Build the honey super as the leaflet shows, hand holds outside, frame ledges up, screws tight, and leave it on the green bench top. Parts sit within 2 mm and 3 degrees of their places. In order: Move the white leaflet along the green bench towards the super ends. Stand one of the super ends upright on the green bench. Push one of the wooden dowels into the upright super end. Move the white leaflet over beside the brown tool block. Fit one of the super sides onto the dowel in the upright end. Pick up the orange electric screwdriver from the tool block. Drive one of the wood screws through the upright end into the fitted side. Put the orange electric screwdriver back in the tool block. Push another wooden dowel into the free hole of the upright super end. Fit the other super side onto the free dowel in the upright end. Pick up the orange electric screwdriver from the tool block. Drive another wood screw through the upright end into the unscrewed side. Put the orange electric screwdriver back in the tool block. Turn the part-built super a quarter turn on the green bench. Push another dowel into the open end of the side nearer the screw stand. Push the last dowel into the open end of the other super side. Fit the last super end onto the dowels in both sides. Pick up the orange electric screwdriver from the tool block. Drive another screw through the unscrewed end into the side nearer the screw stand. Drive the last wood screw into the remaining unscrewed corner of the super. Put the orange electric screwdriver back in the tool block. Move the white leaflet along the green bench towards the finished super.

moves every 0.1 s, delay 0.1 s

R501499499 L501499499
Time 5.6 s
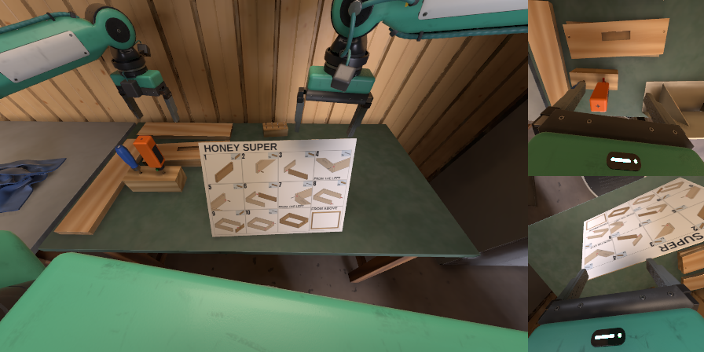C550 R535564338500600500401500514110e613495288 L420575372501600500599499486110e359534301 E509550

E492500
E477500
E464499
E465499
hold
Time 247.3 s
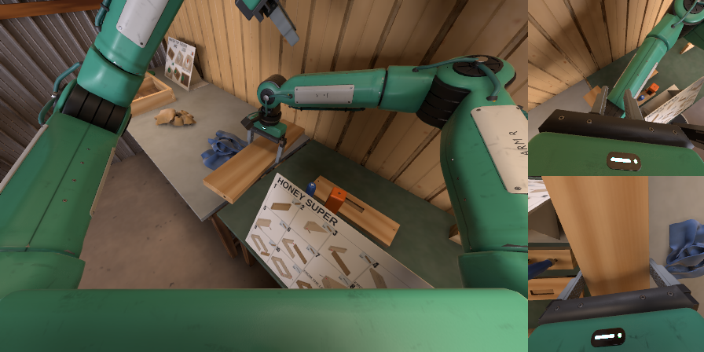C550 R498607368486599495416491554110e588536330 L515522367568571518505520402030e415547332 E500550

R484456496499485511500 L467483489513513504500
R484456495500486511500 L467484488513513504508e477495492
R485457494501486512500e501496499 L467486487513513504500
R487456494502486512500 L468489484513512504512
R490455493502487512500 L472497480513512504500
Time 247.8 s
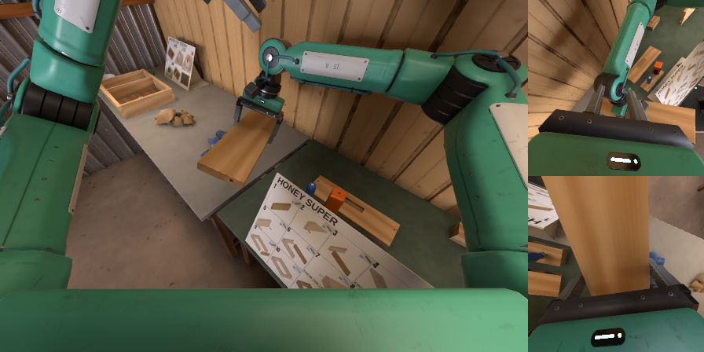C550 R490585367468594488408472528110e590534329 L498514361568571520482543412052e403544328 E500550

R493455492502487512500 L477508477513513504504
R502458491503487512500 L490519479512513504500
R513463489503487513500 L503527482512512504500
R527474489503487513500e532511490 L514531484513512505500
R537486489504487513500e539517487 L518532486513513505500
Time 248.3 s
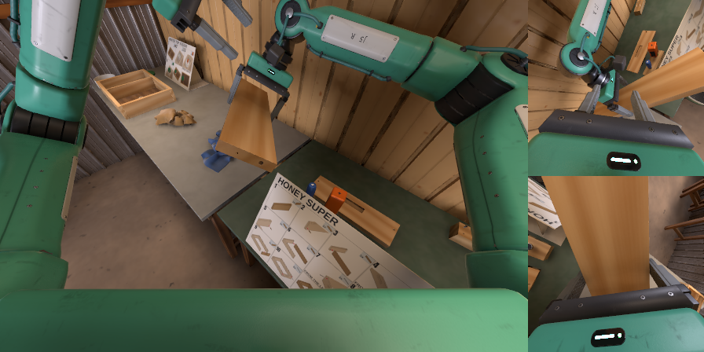C550 R493564362450585481414449501110e600535326 L492525351567571522458561433058e393553324 E500550

R541495490505488514500e541523485 L520531488513513505500
R541501491504489514500e540527483 L520531490512513504500
R541504493505489513500e538529481 L520531491512512504500
R538503494505490512500e531525482 L519531491513512505500
R523502496503494507500e517514489 L519530491513512505500
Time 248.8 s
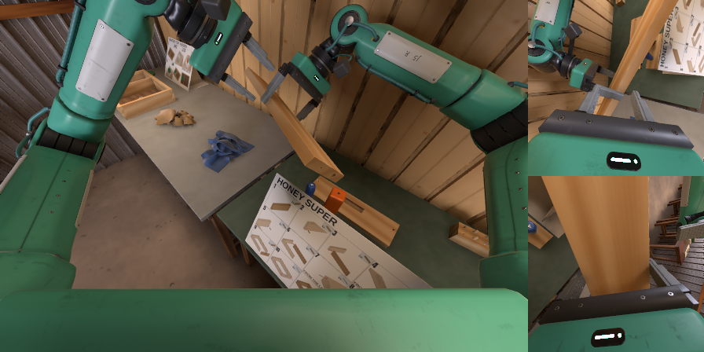C550 R513564358435572477432431477110e621548316 L502542346567571523440570461058e395563325 E500550

L518528492512512504500
L510516495508508502500
L502506497
R499498498500500501500
hold
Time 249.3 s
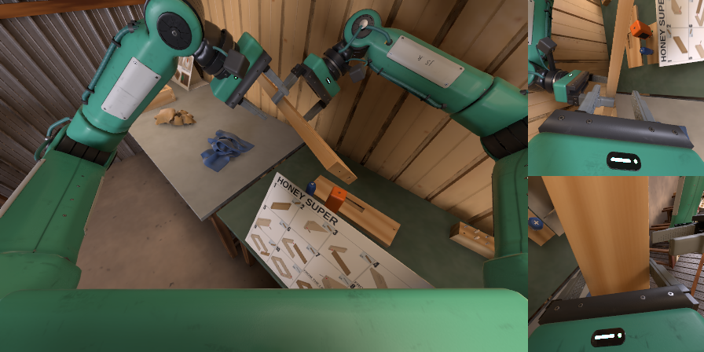C550 R515564358434571476433430475110e623549315 L507549345567571524433571476058e397567325 E500550

hold
R500497499
hold
hold
hold
hold
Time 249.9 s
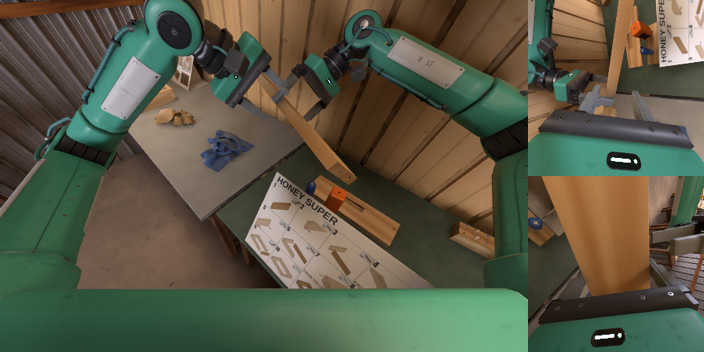C550 R515564358434571476434429476110e623549315 L507549345567571524434571476058e397567326 E500550

L512507503
L524515508500499500500
L531523510
L529527510
L524525507
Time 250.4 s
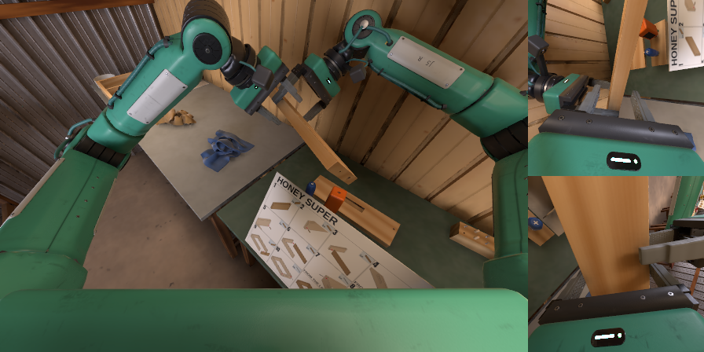C550 R515564358433571476434429476110e622549315 L518558349566571524434571475058e405571328 E500550

L518520505500500499500
L510511502
hold
hold
L498498498500500500460
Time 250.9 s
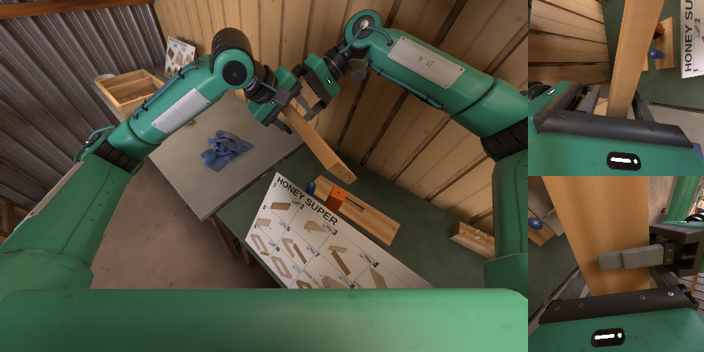C550 R515564358433571476434429475110e622549315 L524564351567570524434571475058e409574329 E500550

L499499498500500500460
L499499499500500500460
L499499499500500500472
hold
hold
L499499498
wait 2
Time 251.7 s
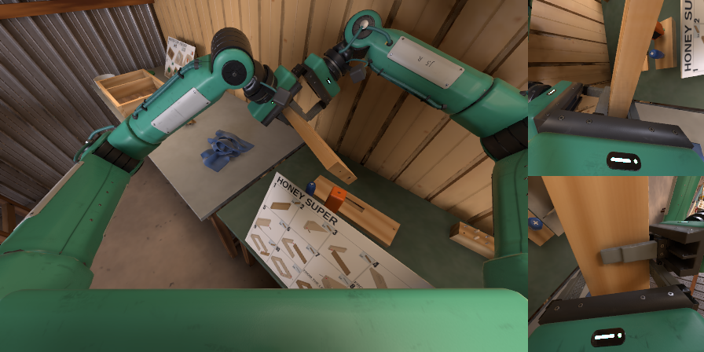C550 R515564358433571476434429476110e622549315 L524564351567570524434571475022e409574329 E500550

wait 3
R499499498500500500510
hold
R502496499
R506492501
R511486503
R516481505
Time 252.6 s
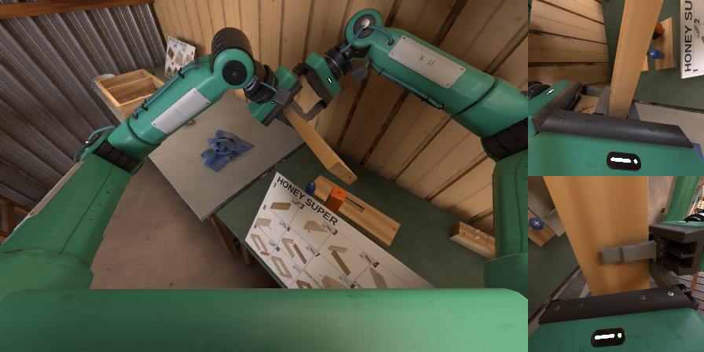C550 R517563358434571476434429476110e623549315 L524563351567570524434571476022e409574329 E500550

R523473507
R529467510
R525471508
R511488502
hold
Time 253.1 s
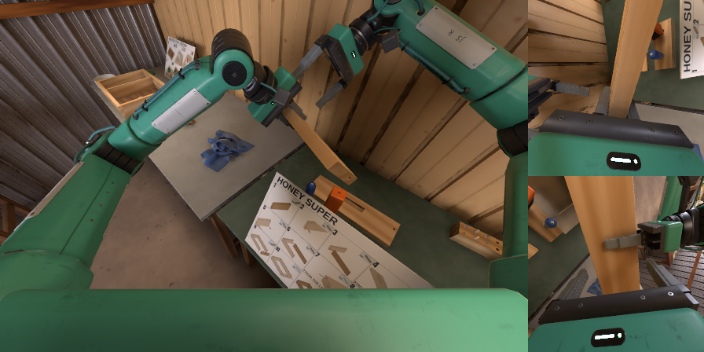C550 R528551363433570476434429476110e625545313 L524564351567571523434571474022e408575329 E500550

hold
hold
hold
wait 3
R498499498
hold
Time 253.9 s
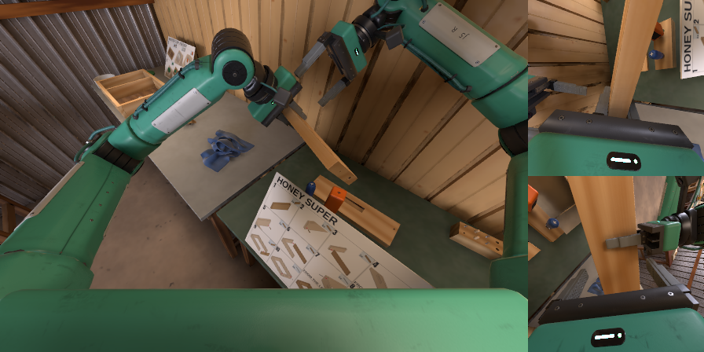C550 R528551363433571476434429476110e625545313 L524564351567571523434571475022e409575329 E500550

hold
hold
R499492513e489493508 L499478499
R499485528 L499458499
R498482535 L498448499
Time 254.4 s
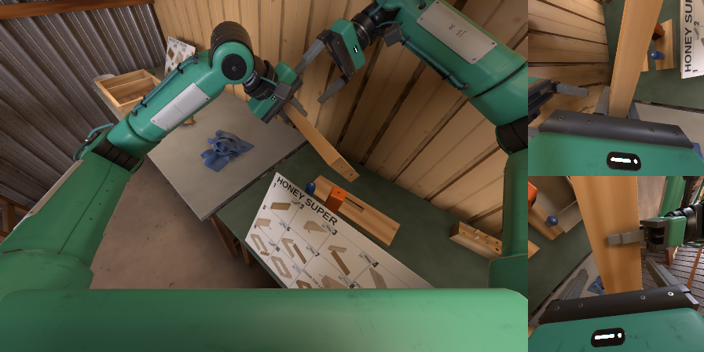C550 R528550367433570476434429476110e623544313 L524559351567571523434571474022e409574329 E500550

R498485533 L498454498
R499484533 L498469498
R499484530 L499487498
R499490518
R499496506
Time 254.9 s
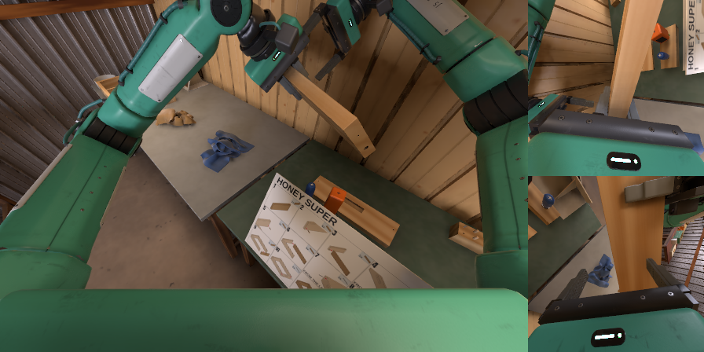C550 R528542384433570475434429476110e609538322 L524544351567571523434571475022e413561331 E500550

hold
hold
L499497498502500500500
hold
B499499498
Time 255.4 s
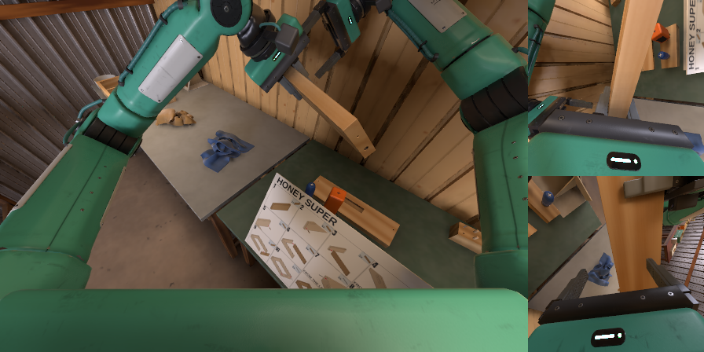C550 R528542385433571476434429476110e607538323 L524544351567571524434571475022e413561331 E500550

B498496493
B495491486
B492487478
B489482469
B487478462
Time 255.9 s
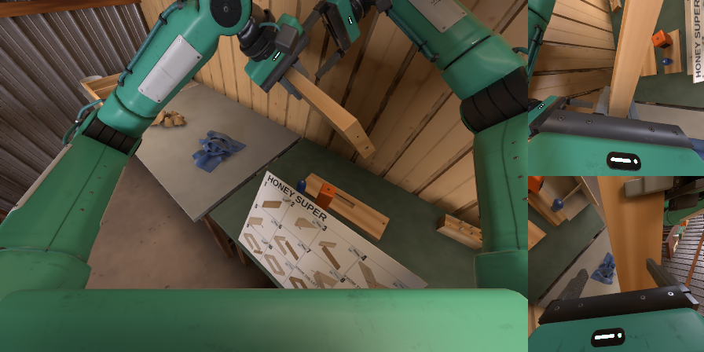C550 R528542385434571476433429476110e606538324 L524544350567570524434571475022e411561330 E500550

B484473455
B481470448
B479467442
B477464436
B475461431
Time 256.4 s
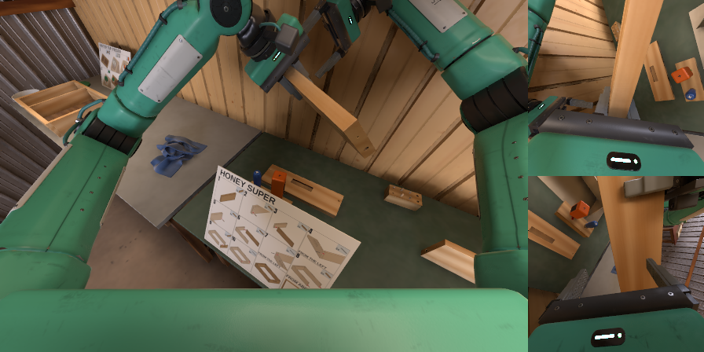C550 R528542385434571476434429476110e608538322 L524544350567570524434571475022e413561331 E500550

B472458426
B471455422
B470455420
B469454418
B468452415
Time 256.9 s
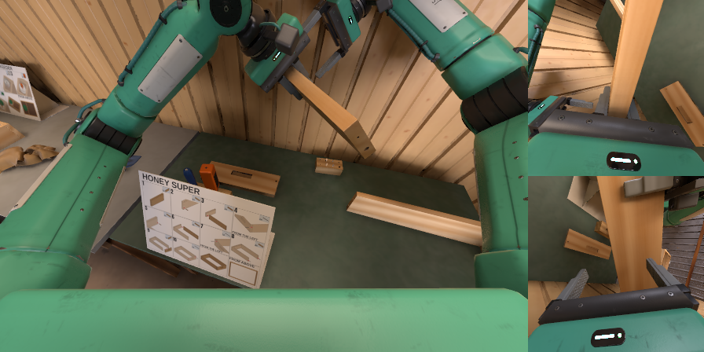C550 R528542385433571476434429476110e601538327 L524544350567571524434571475022e406561329 E500550

B468452415
B468452415
B467451414
B469453416
B469454417
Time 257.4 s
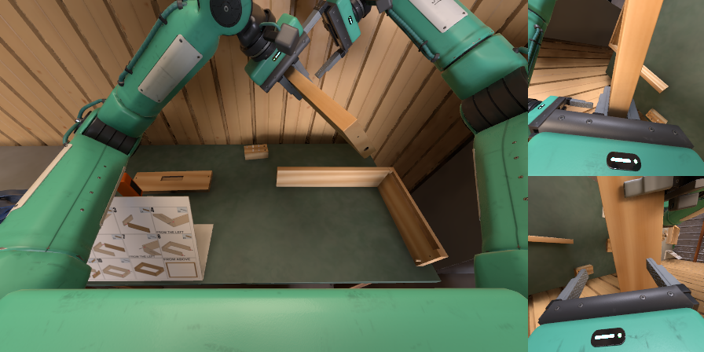C550 R528542385433571476434429476110e601538327 L524544350567571524434571475022e406561329 E500550

B471456422
B472457425
B473459428
R498499498 B475462433
B477464438
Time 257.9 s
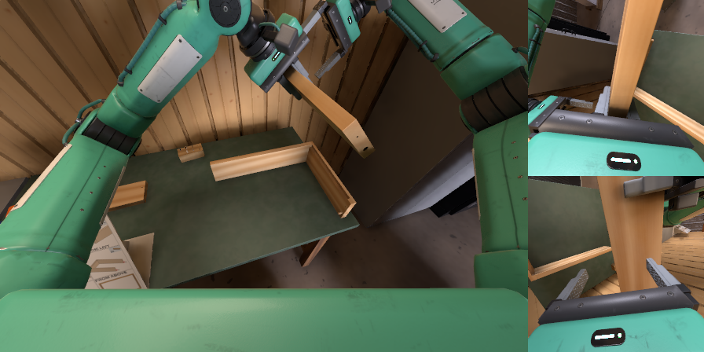C550 R527542385433571476434429476110e602538326 L523544350567571524434571475022e407561330 E500550

B480468444
B483472451
B485476458
B488480465
B490484473
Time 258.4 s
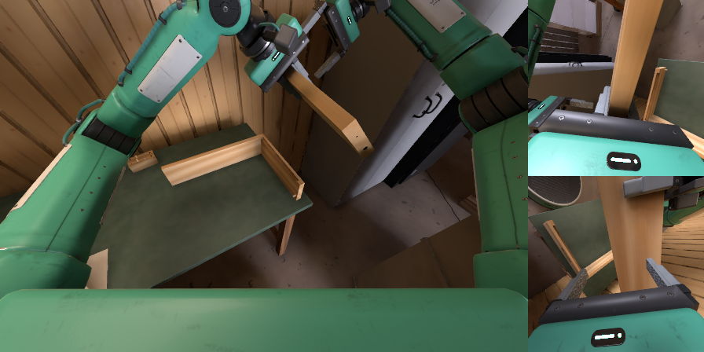C550 R527542385433571476434429476110e604538325 L523544351567571524434571475022e409561331 E500550

B493489480
B496493488
hold
hold
hold
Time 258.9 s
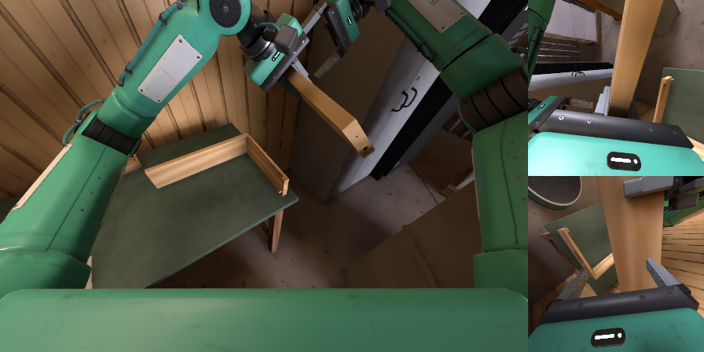C550 R527542385433571476434429476110e606538323 L523544351567571524434571475022e412561332 E500550

hold
hold
hold
hold
hold
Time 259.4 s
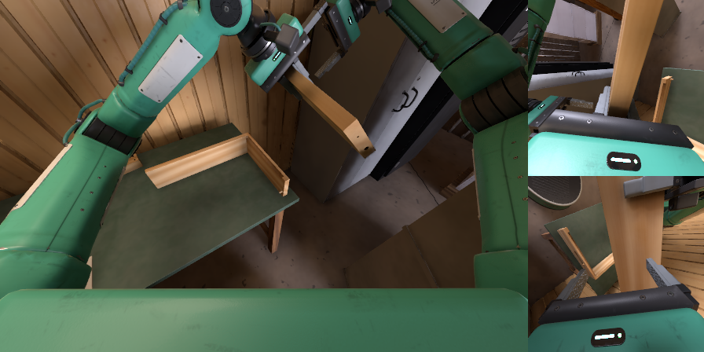C550 R528542385433571476434429476110e607538323 L524544351567571524434571475022e413561331 E500550

L491511496495495501500
L484524492490490502500
L480530491488488503500
L480529491488488504500
L481528491489488504500
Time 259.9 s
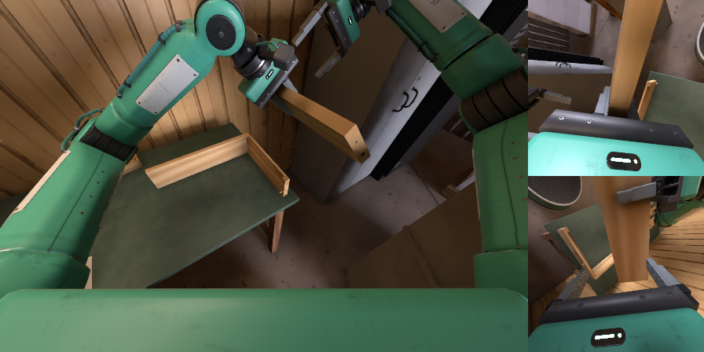C550 R528542385434571476434429476110e607538323 L518554348561576522437564456022e409565330 E500550

L481529491489487504500
L480528491489487504500
L480529491489487504500
L480529490490487504500
L480528491491486504500
